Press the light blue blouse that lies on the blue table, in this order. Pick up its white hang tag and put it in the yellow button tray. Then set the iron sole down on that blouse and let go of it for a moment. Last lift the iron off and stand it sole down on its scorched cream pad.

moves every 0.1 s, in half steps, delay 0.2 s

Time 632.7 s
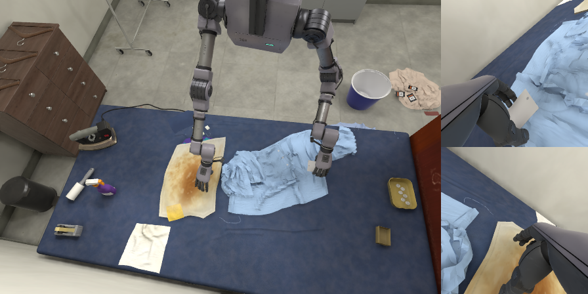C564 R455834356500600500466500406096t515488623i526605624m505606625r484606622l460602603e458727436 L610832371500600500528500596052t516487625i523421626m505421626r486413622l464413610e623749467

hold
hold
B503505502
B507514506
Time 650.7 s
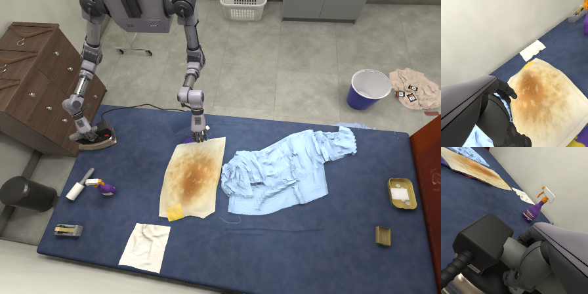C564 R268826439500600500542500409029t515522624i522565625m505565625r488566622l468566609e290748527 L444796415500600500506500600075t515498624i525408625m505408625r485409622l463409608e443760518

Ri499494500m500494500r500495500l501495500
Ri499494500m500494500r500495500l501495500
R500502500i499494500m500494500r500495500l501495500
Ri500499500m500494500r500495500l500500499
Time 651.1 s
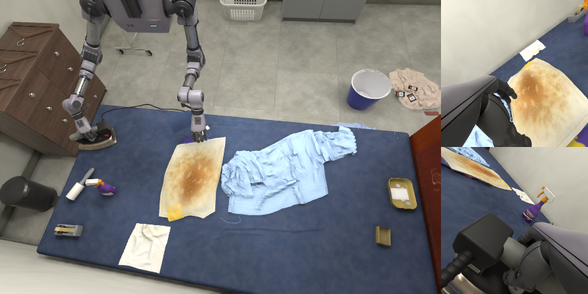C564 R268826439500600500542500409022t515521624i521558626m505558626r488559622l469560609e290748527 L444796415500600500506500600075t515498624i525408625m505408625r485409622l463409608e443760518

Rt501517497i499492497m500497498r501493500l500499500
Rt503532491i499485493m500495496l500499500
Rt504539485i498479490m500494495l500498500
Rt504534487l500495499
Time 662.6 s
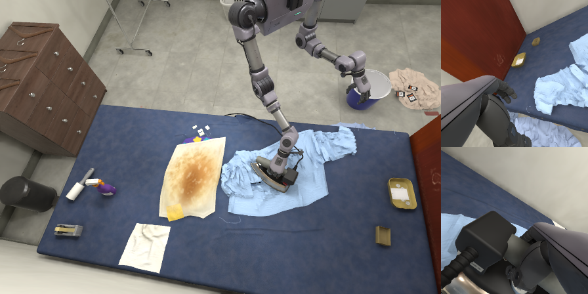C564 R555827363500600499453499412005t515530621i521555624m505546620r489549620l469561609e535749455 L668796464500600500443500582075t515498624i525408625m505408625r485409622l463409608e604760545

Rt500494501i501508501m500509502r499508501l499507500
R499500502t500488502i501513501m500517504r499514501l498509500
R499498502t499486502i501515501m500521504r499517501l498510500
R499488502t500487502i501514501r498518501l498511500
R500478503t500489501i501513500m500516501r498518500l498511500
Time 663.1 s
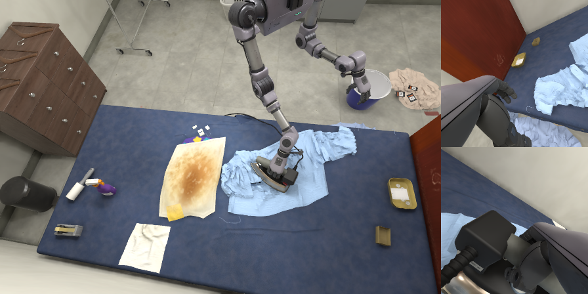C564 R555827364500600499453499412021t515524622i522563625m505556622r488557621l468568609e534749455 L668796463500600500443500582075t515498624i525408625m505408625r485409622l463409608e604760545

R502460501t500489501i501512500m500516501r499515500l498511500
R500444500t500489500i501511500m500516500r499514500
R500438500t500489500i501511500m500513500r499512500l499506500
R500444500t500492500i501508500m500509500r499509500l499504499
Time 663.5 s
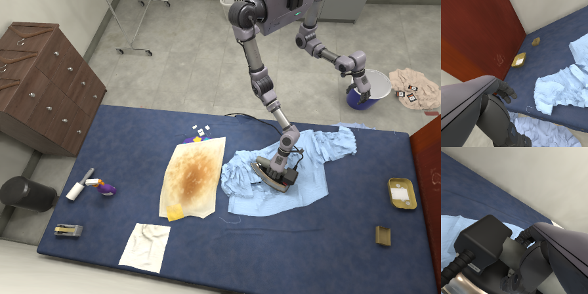C564 R555824364500600500453500412052t515510624i523579625m505576625r486578622l465580610e534751457 L668796464500600500443500582075t515498624i525408625m505408625r485409622l463409608e604760545

R500468500t500496500l499503499
R500488500t500501500l499503499
hold
Rt500503500
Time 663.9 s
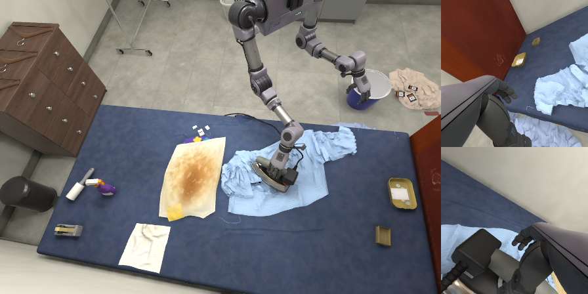C564 R554811364500600500453499412080t515498624i525592626m505593625r485593622l464587610e533752460 L668796463500600500443500582075t515498624i525408625m505408625r485409622l463409608e604760545

hold
hold
R500522497501498498500t500503500i500497500m500497500r500497500l501497501
R498542496501496498500t500505500i500495500m500495500r500495500l501496501
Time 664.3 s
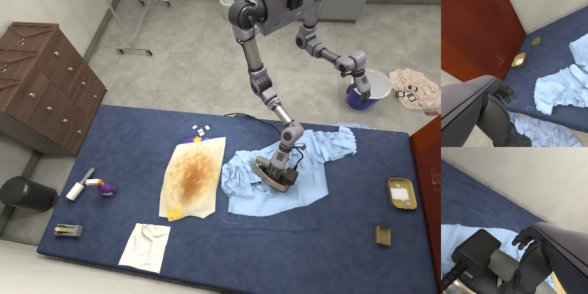C564 R554811364500600500453500412077t515501624i525593626m505593625r485593622l463592608e533752460 L668796464500600500443500582075t515498624i525408625m505408625r485409622l463409608e604760545

R497548497m500495500
R499544502t500505500i500495500m500495500r500495500l501496500
R500538500t500504500i500495500m500495500r500495500l501494500
R500530500t500504500i500495500m500495500r500495500l501495500
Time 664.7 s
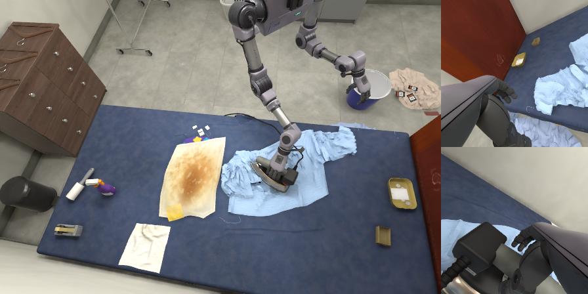C564 R554819363500600501455501411068t515505624i524588625m505588625r485589622l463587609e533751458 L668796464500600500443500582075t515498624i525408625m505408625r485409622l463409608e604760545

R500516500t500504500i500495500m500495500r500495500l501495500
R500506500t500504500i500495500m500495500r500495500l501495500
Rt500504500i500495500m500495500r500495500l501495500
Rt500504500i500495500m500495500r500495500l501495500
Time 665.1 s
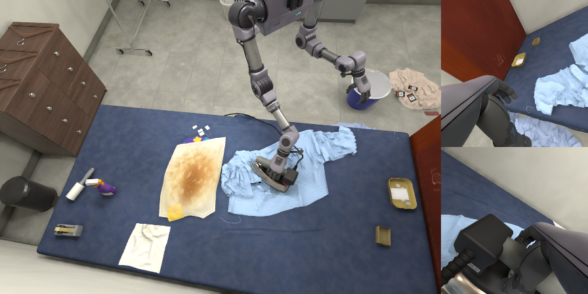C564 R554825363500600500455500411056t515510624i524581625m505582625r486582622l465580609e534750456 L668796464500600500443500582075t515498624i525408625m505408625r485409622l463409608e604760545

R500500500t500504500i500495500m500495500r500495500l501495500
Rt500504500i500495500m500495500r500495500l501495500
Rt500504500i500495500m500495500r500495500l501495500
R500500500t500505500i500495500m500495500r500495500l501495500
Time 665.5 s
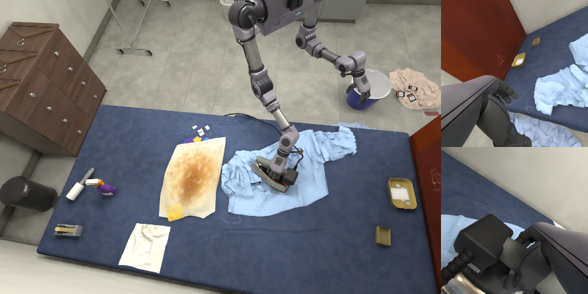C564 R554825363500600500455500411045t515515624i523575625m505575625r487576622l466574609e534750456 L668796464500600500443500582075t515498624i525408625m505408625r485409622l463409608e604760545

Rt500505500i500495500m500495500r500495500l501495500
Rt500505500i500495500m500495500r500495500l501495500
Rt500505500i499495500m500495500r500495500l501495500
Rt500505500i499495500m500495500r500495500l501495500
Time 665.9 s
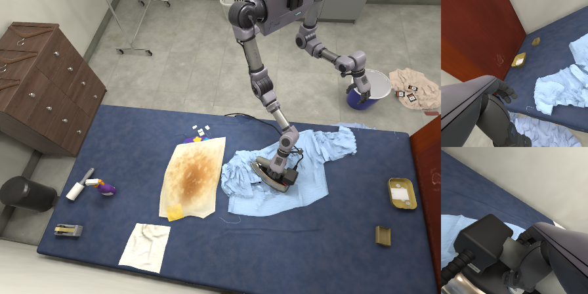C564 R554825363500600500455500411035t515520624i522570625m505570625r487570622l468568609e534750456 L668796463500600500443500582075t515498624i525408625m505408625r485409622l463409608e604760545

Rt499500500i499494500m500495500r500495500l501495500
Ri499494500m500495500r500495500l501495500
Rt500499500i499494500m500495500r500495500l501495500
Ri499494500m500495500r500495500l500499500
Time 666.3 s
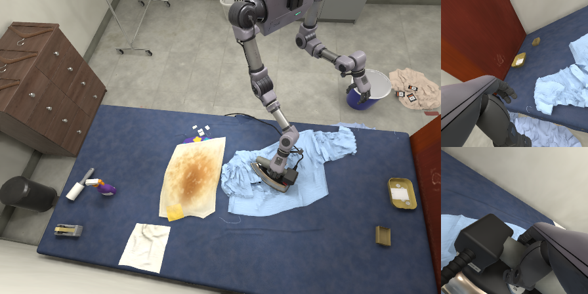C564 R554825363500600500455500411024t515523625i522562626m505563625r488563622l469561609e534750456 L668796464500600500443500582075t515498624i525408625m505408625r485409622l463409608e604760545

R500502500i499494500m500494500r500495500l500501500
Ri500499500m500494500r500494500
Ri500499499m500494500r500494500
Rt500511498i499492497m500499499r501493500l500499500
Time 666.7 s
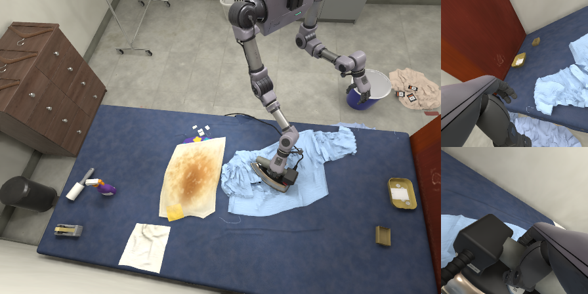C564 R554825363500600500454500411021t515521625i521558627m505556626r488557622l469560609e533750456 L668796463500600500443500582075t515498624i525408625m505408625r485409622l463409608e604760545

Rt502525494i499485495m500497497l500498500
Rt503536487i498479491m500494495l500497499
Rt504537485i498477489m500493496l500497499
Rt503533487i498476489r500494497l500497499
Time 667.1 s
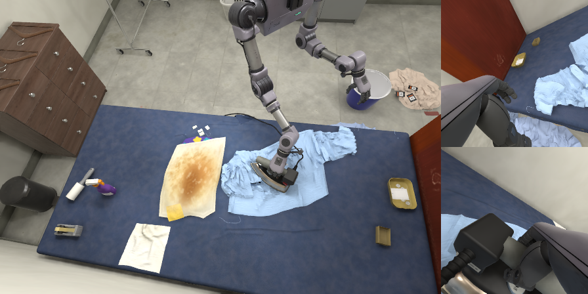C564 R554825363500600500454500411014t515526624i521556626m505552624r489550622l469559610e534750456 L668796464500600500443500582075t515498624i525408625m505408625r485409622l463409608e604760545

Rt503530488i498478490r501493496l500498500
Rt503529489i498479491
hold
Ri498478491r500497499l500496499
R500492497
R500482497
R498466496
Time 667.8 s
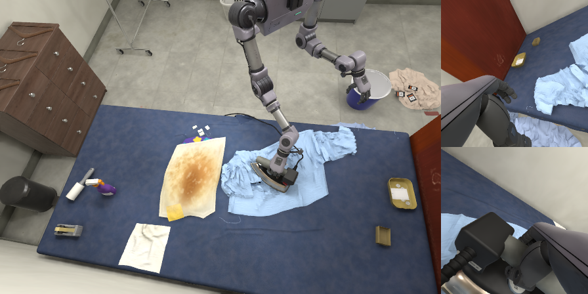C564 R554826364500600500454500411006t516530622i521556625m505545620r489547620l469559609e534750456 L668796464500600500443500582075t515498624i525408625m505408625r485409622l463409608e604760545

R500446494t503533486l500499500
R502424489
R506406481
R506376478
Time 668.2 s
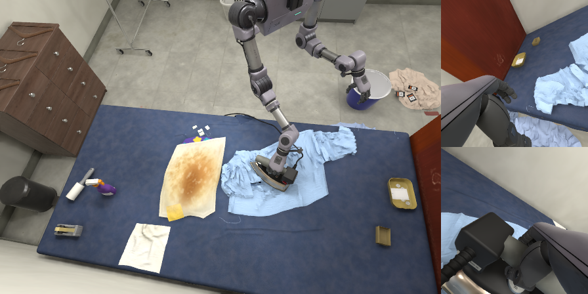C564 R554825365500600501454501411007t516529623i521557626m505545621r489548621l469559609e533751458 L668796464500600500443500582075t515498624i525408625m505408625r485409622l463409608e604760544

R503384481
R503406484
R501448490
R502466491
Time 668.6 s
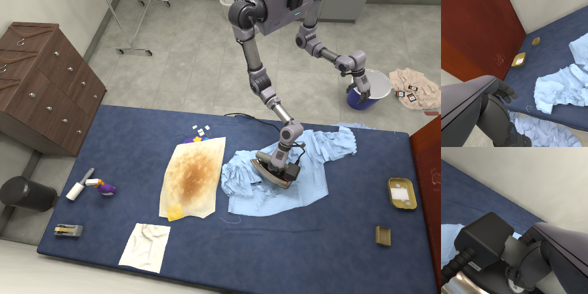C564 R554807365501600500455500411007t515530622i521557626m505546621r489549622l469560610e532753461 L668796464500600500443500582075t515498624i525408625m505408625r485409622l463409608e604760545

R504472490
hold
hold
B501499498
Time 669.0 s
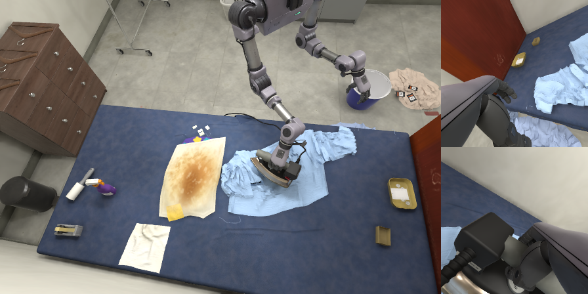C564 R554804365500600501455501411007t515530622i521557626m505546621r489549622l469560610e532753461 L668796464500600500443500582075t515498624i525408625m505408625r485409622l463409608e604760545

B505498490
B512497479
B519494467
R498470483 B526492456
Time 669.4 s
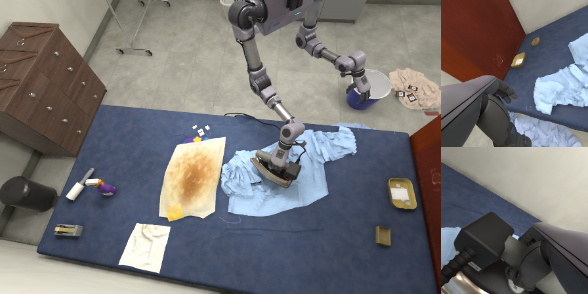C564 R553804364500600501454501411007t515530622i521557626m505546621r489549622l469560610e532752460 L668796463500600500444500583075t515498624i525408625m505408625r485409622l463409608e604760543

R498472483 B531490446
B536488437
B539486431
B542485425
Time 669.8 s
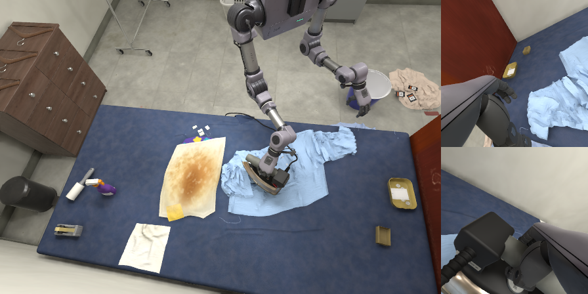C564 R538804356501600501445501416007t515530622i521557626m505546621r489549622l469561610e526752453 L663796443500600500453500588075t515498624i525408625m505408625r485409622l463409608e608760526

B544484421
B545484420
B545484421
R497472491 B542485425
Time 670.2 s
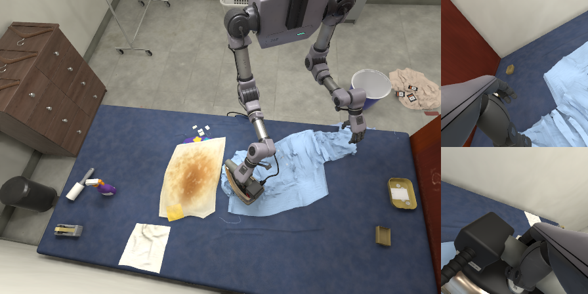C564 R502804344501600500427501432007t515530622i521557626m505546621r489549622l469561610e514752442 L643796398500600500475500597075t515498624i525408625m505408625r485409622l463409608e610760496

B540485428
B537487434
B533489441
B529491448
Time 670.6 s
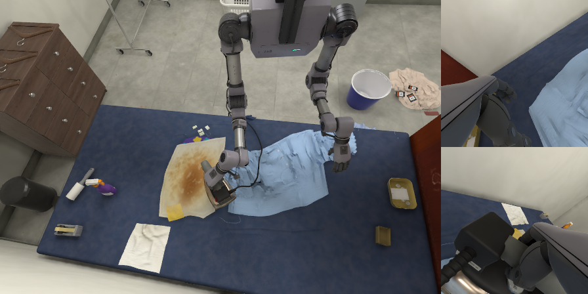C564 R464804341501600500413501450007t515530622i521557626m505546621r489549622l469561610e499753434 L615796361500600500498500600075t515498624i525408625m505408625r485409622l463409608e605760464

B523493459
B516495471
B510497483
hold
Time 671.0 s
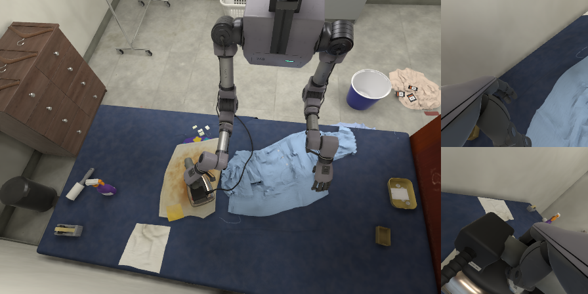C564 R439804344500600500407500464007t515530622i521557626m505546621r489549622l469560610e488753430 L591796341500600500513500599075t515498624i525408625m505408625r485409622l463409608e597760444

hold
hold
hold
hold
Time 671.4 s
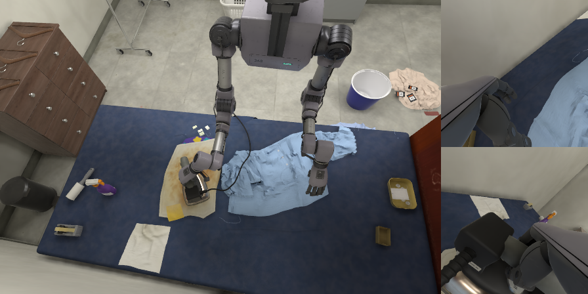C564 R435804345500600500406501467007t515530622i521557626m505546621r489549622l469560610e486752430 L586796337500600500516500599075t515498624i525408625m505408625r485409622l463409608e595760440

hold
hold
R496476496
hold
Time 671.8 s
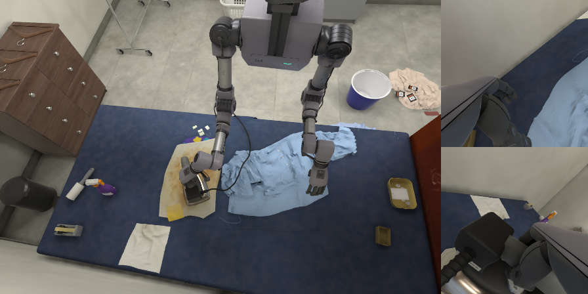C564 R435805345501600500406501467007t515530622i521557626m505546621r489549622l469560610e486752430 L586796338500600500516500599075t515498624i525408625m505408625r485409622l463409608e595760440

hold
hold
R478484495500504500500
R464500502500508502500
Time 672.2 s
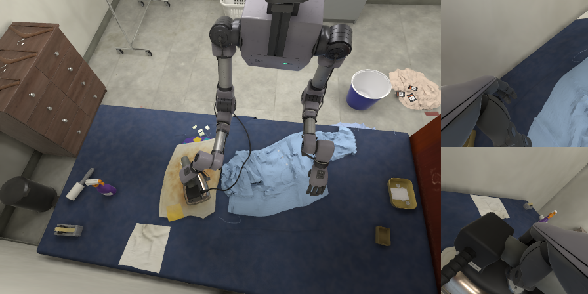C564 R435805346501600500406501467007t515530622i521557626m505546621r489549622l469560610e486753430 L586796338500600500516500599075t515498624i525408625m505408625r485409622l463409608e595760440

R466518504
R480526499
R494528492
R497522488
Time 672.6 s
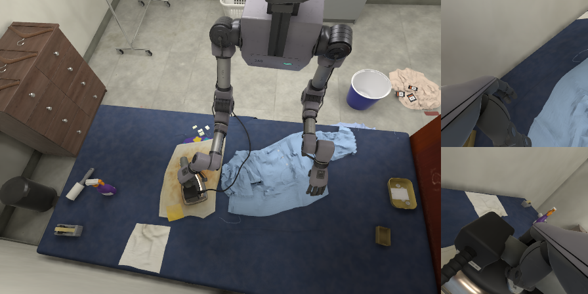C564 R430810347500600500405500470007t515530622i521557626m505546621r489549622l469561610e483753430 L586796337500600500516500599075t515498624i525408625m505408625r485409622l463409608e595760440

R493512488
R490504490
R490498492
R496502496
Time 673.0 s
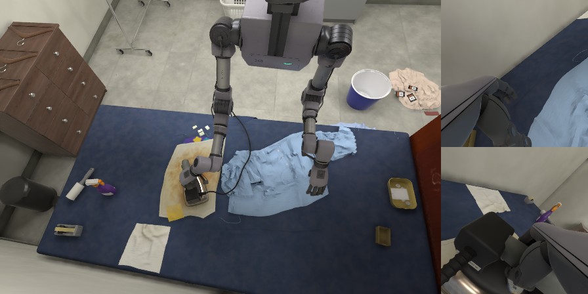C564 R431821347500600500405500470007t516530622i521557626m505546621r489549622l469560610e482752428 L586796337500600500516500599075t515498624i525408625m505408625r485409622l463409608e595760440

R500502498
hold
hold
hold
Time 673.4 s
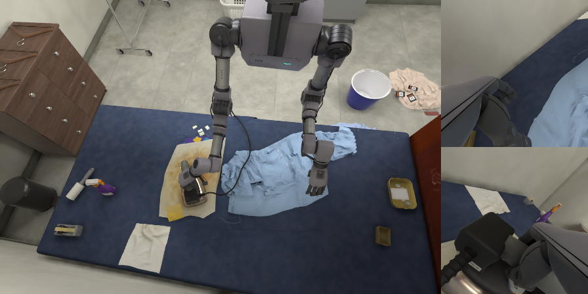C564 R429822346499600499404499471006t515530622i521557626m505545621r489548621l469560609e481751427 L586796337500600500516500599075t515498624i525408625m505408625r485409622l463409608e595760440

R500518502t502517495i499488496r500498499l500499500
R500514502t501500500i500499500r500499500l500500501
R500506502502500498500t500498500i500502500m500501500r500502501l500501500
Rt500498500i500503500m500502500r500503501l500502500
R502502504i500502500r500503500
